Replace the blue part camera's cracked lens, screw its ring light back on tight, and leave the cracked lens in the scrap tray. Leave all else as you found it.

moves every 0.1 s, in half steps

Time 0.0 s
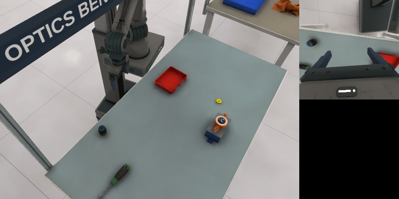C553 R471708437499600500541500591110e494620517

hold
R500496500
R500486500e500486500
R500470500e500470500
R500456500e500456500
R500448500e498454502
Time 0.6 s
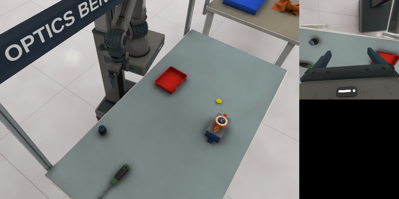C553 R471703437499600500541500591110e494615517

R500446500e498454502
R500502500500500500500
hold
hold
hold
hold
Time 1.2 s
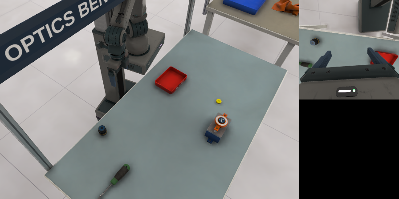C553 R471701438499600500541500591110e494613517

hold
R500506500
R502522500e502518498
R502538500e502536498
R500546500e500548500
R500538500e498546502
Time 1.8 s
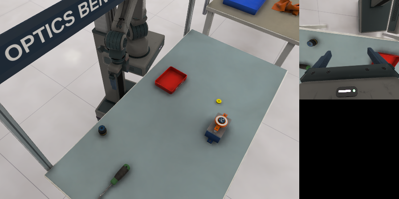C553 R471708438499600500541500591110e494619517

R500526500e498532502
hold
hold
hold
hold
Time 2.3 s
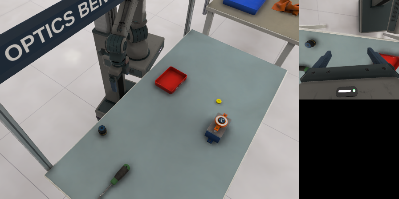C553 R471711438499600500541500591110e494623517

hold
R499500460486502502500
R499498415471502507500
R501492380459504509500
R503486367453504510500
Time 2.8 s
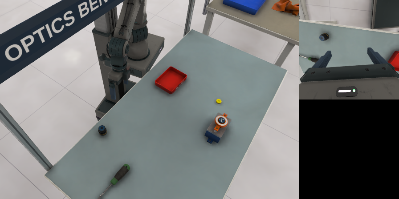C553 R471710421495598481542520589110e496624513

R505476355447506509500
R507468346443506508500
R510454340439506509500
R503498495498500500500
hold
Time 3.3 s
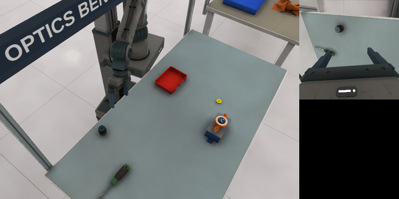C553 R471708408491593465543535583110e498626509

hold
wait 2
R502502500
R502512500e500512500
R502530500e500530500
R502546500e500544498
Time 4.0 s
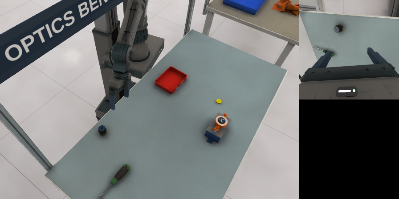C553 R472712407491593465543535583110e498628509

R500554500e499548496
R500554500e500546498
R500548500e500546498
R500540500e500544502
R500530500e499544504
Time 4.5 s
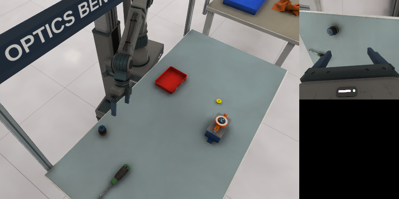C553 R472724407491593465543535583110e498640508

R500516500e499528504
hold
hold
hold
hold
hold
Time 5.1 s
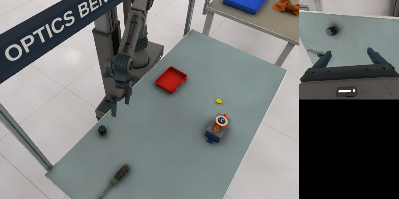C553 R472725407491593465543536583110e498643509

R488492470488504500500
R477482437474510503500
R466470411464514504500
R461464405460516505500
R456454398456518506500
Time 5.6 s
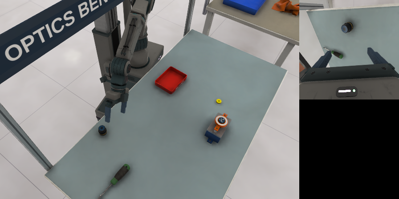C553 R466720392486584447548553570110e498645504

R451446395452518506500
R447436394446518507500
R443426396442520506500
R444418402440520507500
R447410408441520509500
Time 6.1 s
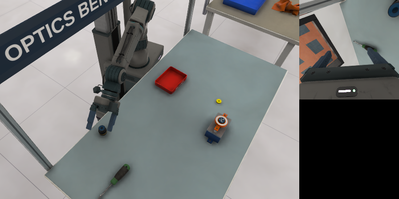C553 R453704367471552420553579532110e498650494

R451404417437518509500
R459400428435518510500
R467398441435518510500e508532454
R481398451435516512500e512538453
R494402465435514510500
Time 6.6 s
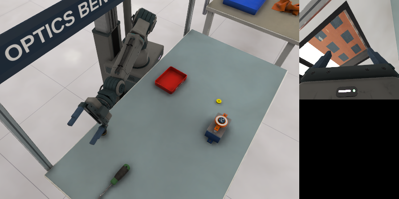C553 R444679350456502410547586479110e500658482

R504406477435512510500
R521412490434510508500
R531420501436510507500
R544430510438508507500
R553440521440506507500
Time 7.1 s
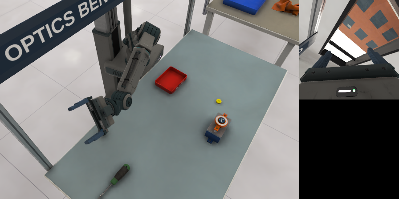C553 R449658347450454427538564433110e505669472

R558454530442506506500
R562464538444506506500
R562476542448504505500
R561484544452504502500
R559492546456504502500
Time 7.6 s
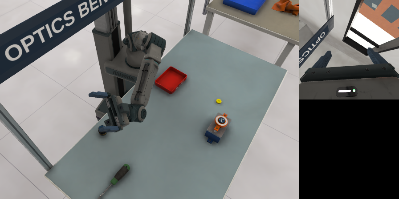C553 R464650357450424458533529410110e511679466

R557498545460504501500
R548504542466504502500
R541506537470502501500
R527506524482502501500
hold
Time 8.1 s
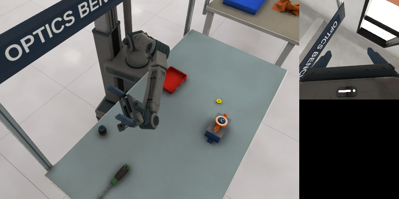C553 R475651366450415481531503405110e516685463

R500498502
hold
hold
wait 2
R497500496
R496504491504498499500
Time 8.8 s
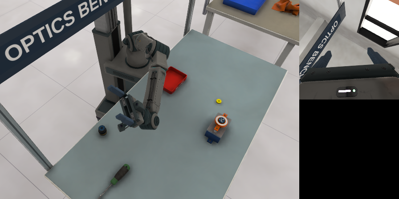C553 R475650366450415481531503405110e516686463

R490510479510496500500
R487514470516494501500
R480518459520492500500e497504496
R474526448526490499500e499506496
R471536440532488498500e501508492
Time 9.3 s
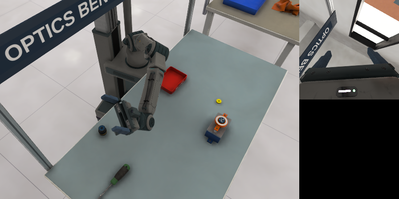C553 R471655356452420464537519409110e515686462

R464546435536490496500e497506494
R459556432540490495500e495508495
R451568431546490494500e495508495
R444582435551490491500e495508495
R437594440553492489500e495508495
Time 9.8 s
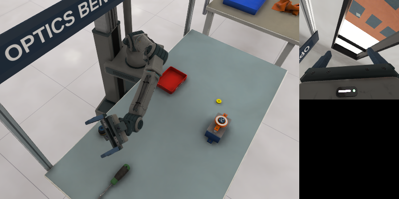C553 R459672339453442433546549425110e514689460

R432604449556496484500e495510493
R424614463558500482500e495510493
R425618479557502478500e497510494
R433618491554502472500e499512494
R455610498546500463500e505514495
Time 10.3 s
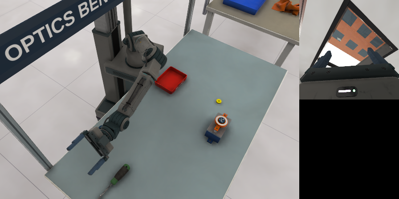C553 R441700332446488417557568454110e512692458

R490598500536500453500e514516498
R524584498527502444500
R557572498519504438500e531520501
R575562501515508436500
R575556511513514439500
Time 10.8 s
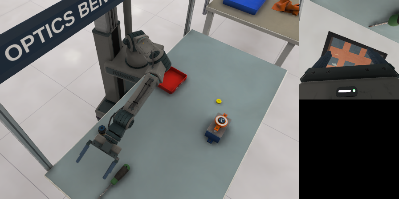C553 R451719332449531420584540462110e518697458

R578554515514516443500
R575548521513520449500
R570540528514524455500
R568536531513524461500
R559530532512524467500e523518504
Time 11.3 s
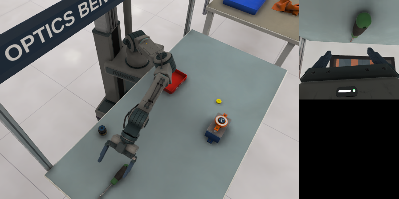C553 R469730338454559434585509449110e525701459

R552526531512522474500
R544522529510520478500
R535514524507516482500
R526510520506514489500e509508503
R519506513503510493500e508510501
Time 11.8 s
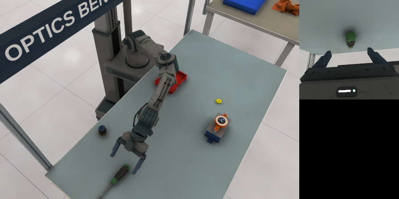C553 R478734344454570445577501436110e529703460

R509504506e506508499
hold
hold
hold
R502506498502500500460
R501516494502500500460
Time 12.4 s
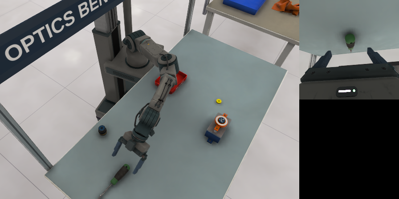C553 R479735345454571446576500435095e530704460

R498532486502500500465
R493542483
R491546483
R492542487
R493528493
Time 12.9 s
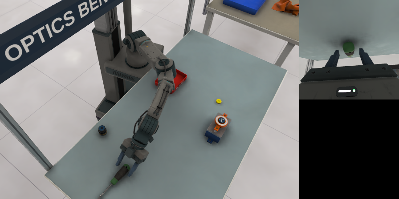C553 R477744341454571447576501435060e527710457

R495516497
R500506498
hold
hold
R500498500500500500460
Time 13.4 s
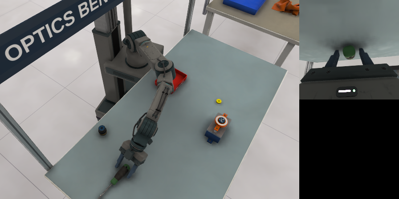C553 R477746340454571447576501435060e527711457

R500498500500500500460
R500498500500500500460
R500500500500500500490
R500500500500500500490
R500500500498500500490
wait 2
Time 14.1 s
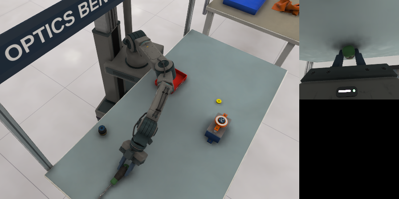C553 R477746340454571446576500435033e527711457

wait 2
R500496502
R500488502e502492498
R500474500e500480498
R500460500500500500500e498466498
R498450500e496458499
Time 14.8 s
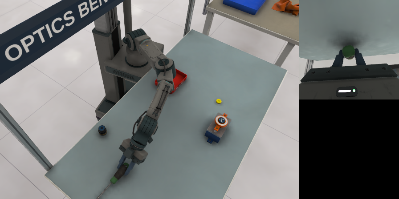C553 R477742340455571446576500435033e527707457

R500450500e498458500
R500458500e500460500
R500462500e502462500
R500458500e502460500
R500454500e502456500
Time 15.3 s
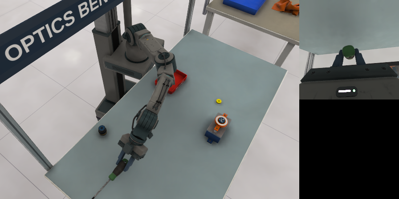C553 R477731340455571446576500435033e526697457

R502454502e502454500
R500458502e502456502
R500460500e502460500
R500456500e500458500
R500456500e500458500
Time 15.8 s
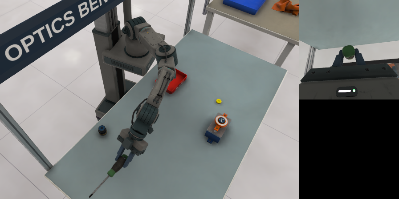C553 R477720340455571447576500435033e526686457

R500458502e500460500
R500466500e502466500
R500462500e502464500
R500458500e502460500
R500456500e500456500
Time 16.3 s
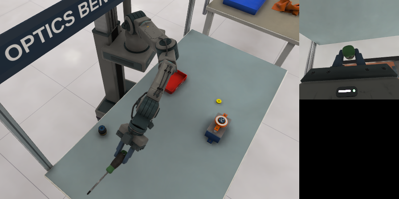C553 R477710340455571446576500435033e526676457

R500464500e502460500
R500476500e504468499
R500488502
hold
hold
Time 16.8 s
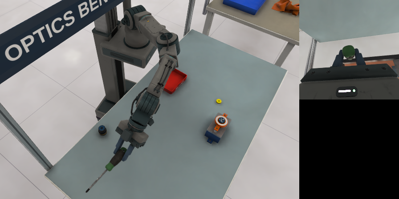C553 R477705341455571446576500436033e527670457

hold
hold
hold
B502500495
B507500481
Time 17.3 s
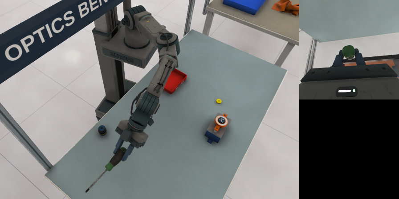C553 R476705340454571447576500435033e527670457

R498498500 B514500461
B520499444
R496500499500502500500 B523499438
B521499444
B516499459
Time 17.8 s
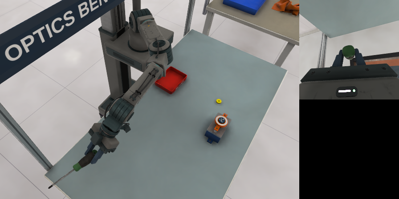C553 R447705339445571456562500422033e518670445

B508500478
R502496500
R504496499
hold
R502500502
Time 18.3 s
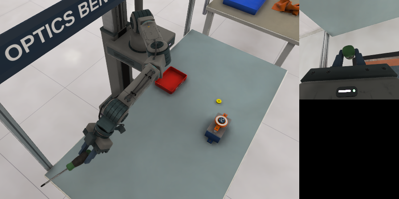C553 R444705339444571458561500421033e516670442

hold
hold
hold
R507500505505500493506
R516500511510502486500
R541498525517506479500
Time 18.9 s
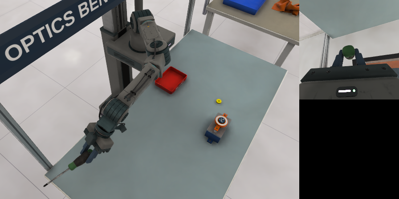C553 R445705340447575460560500420033e515669442

R568498539520508474500
R592498551519510472500
R604498559517512473500
R609500562517514473500e553474521
R610500562517514473500
